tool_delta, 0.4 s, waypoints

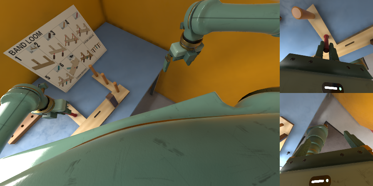R 178 396 305, 1 100 -1, 95 0 31, 110. L -356 525 116, -1 100 1, 99 0 14, 17. Base. Camera 629, 2 92 39, 100 -2 0

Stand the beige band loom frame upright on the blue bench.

R500500500 L500500501500499500520 B500500500
